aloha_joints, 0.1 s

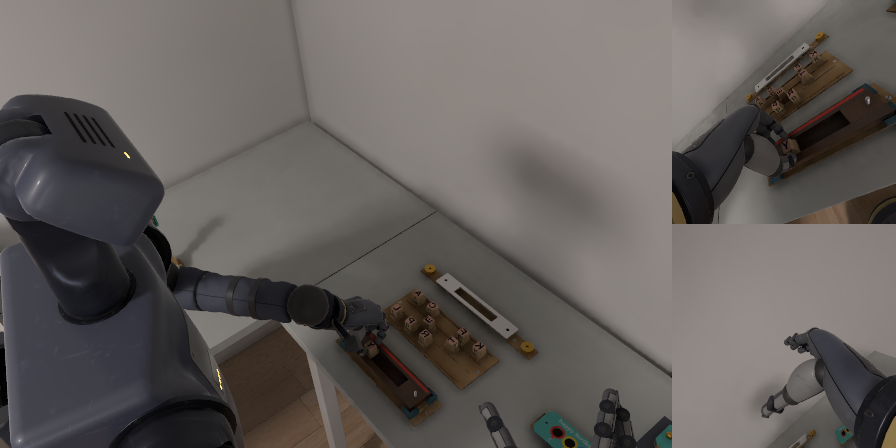R joints -22 35 38 142 -100 32 -117, 418 -277 1305, 50 87 3, 85 -50 20, 96, tips 15 -12 123, 21 106 124, 4 106 125, -13 107 122, -28 104 102. L joints -1 32 -37 118 -7 -74 59, 417 188 864, 1 0 -100, -98 -20 -1, 15, tips 15 -26 124, 15 -68 126, 7 -44 72, -10 -41 64, -22 -40 58. Torso joints 831. Camera 145 -516 1878, 24 70 -67, 90 -42 -12
[-0.018, 0.567, -0.640, 2.053, -0.117, -1.297, 1.024, 0.16, 0.015, -0.026, 0.124, 0.015, -0.068, 0.126, 0.007, -0.044, 0.072, -0.010, -0.041, 0.064, -0.022, -0.040, 0.058, -0.381, 0.604, 0.662, 2.482, -1.740, 0.566, -2.047, 1.00, 0.015, -0.012, 0.123, 0.021, 0.106, 0.124, 0.004, 0.106, 0.125, -0.013, 0.107, 0.122, -0.028, 0.104, 0.102, 0.831]

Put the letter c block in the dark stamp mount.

[-0.013, 0.570, -0.635, 2.075, -0.107, -1.320, 1.017, 0.16, 0.015, -0.026, 0.124, 0.015, -0.068, 0.126, 0.007, -0.044, 0.073, -0.011, -0.041, 0.066, -0.022, -0.040, 0.059, -0.381, 0.604, 0.662, 2.482, -1.740, 0.566, -2.048, 1.00, 0.015, -0.012, 0.123, 0.021, 0.106, 0.124, 0.004, 0.106, 0.125, -0.013, 0.107, 0.122, -0.028, 0.104, 0.102, 0.831]
